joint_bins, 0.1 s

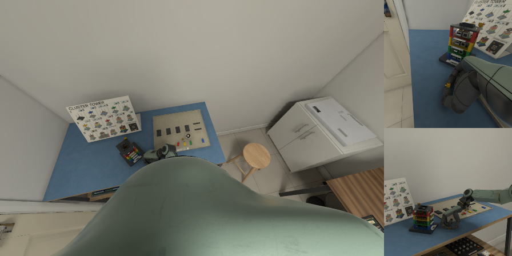R joints -11 -2 82 46 -68 -41, 419 242 -3, -34 32 -88, 67 74 2, 4, tips 23 38 127, 25 70 130, 8 53 86, -13 49 76. Torso joints 826. Base. Camera 97 -14 941, 52 -11 -85, -20 -98 0

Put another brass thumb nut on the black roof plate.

128 128 128 128 128 128 0 128 129 128 128 128 128 128 128 127 128 128 128 128 128 128 128
